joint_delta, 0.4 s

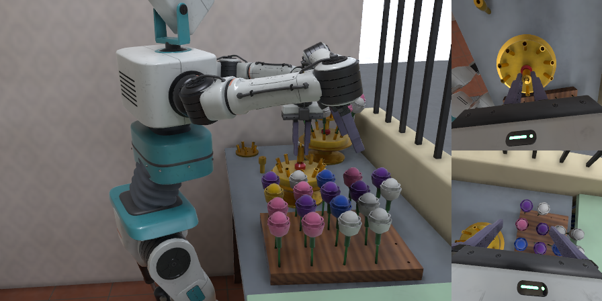R joints 110 53 -100 118 -102 89 -91, 489 -264 289, 38 -18 -91, -42 -91 0, 128. L joints 83 3 -84 73 81 -93 133, 483 -39 176, 0 0 -100, 89 -45 0, 23. Torso joints 374. Base. Camera -320 -1118 704, 41 84 -36, 89 -45 -3

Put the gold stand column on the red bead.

L490500495499492508499522 B500500500
